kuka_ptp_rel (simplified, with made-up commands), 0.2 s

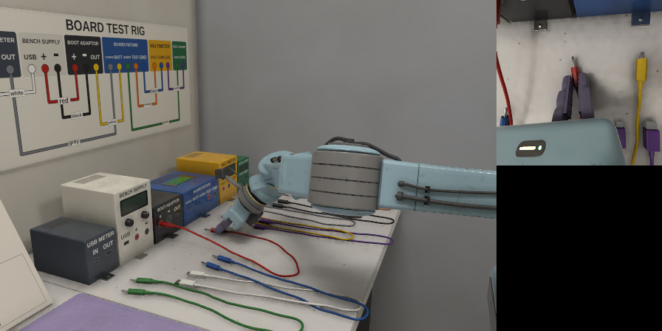R joints -35 82 -77 96 -28 -79 -64, 739 -20 15, 69 14 -71, 20 -98 0, 9. Torso joints 462. Base. Camera 279 797 393, 42 -88 -24, -90 -43 0

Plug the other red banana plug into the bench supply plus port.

PTP_REL {A1 -0.20, A2 -1.37, A3 -0.69, A4 0.17, A5 -1.50, A6 -0.25, A7 0.70}
GRIP(0.0)
